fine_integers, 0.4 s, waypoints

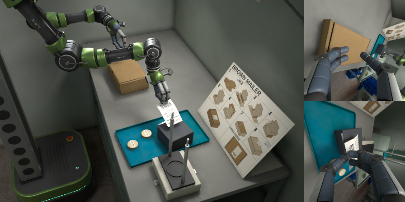R 585 -484 966, 11 -70 -71, 12 -70 71, 0, tips 0 -16 148, 12 -6 135, -12 -7 135. L 554 33 964, 23 -63 -74, 26 -70 67, 27, tips 0 23 145, 12 -21 146, -12 -22 146. Base. Camera 175 -1364 1814, 28 70 -66, 93 -37 0
58492,-48423,96562,23483,1958,774,0,0,-1596,14760,1151,-639,13495,-1152,-659,13492,55378,3270,96370,23795,4243,1567,2750,0,2299,14548,1152,-2148,14645,-1152,-2174,14646,0,0,0

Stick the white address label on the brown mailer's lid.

58000,-45466,97607,23321,3130,1410,0,0,361,13899,1151,-1480,13012,-1152,-1448,13059,55338,3292,96426,23814,4159,1536,2790,0,2261,14503,1152,-2138,14640,-1151,-2176,14640,4,15,3
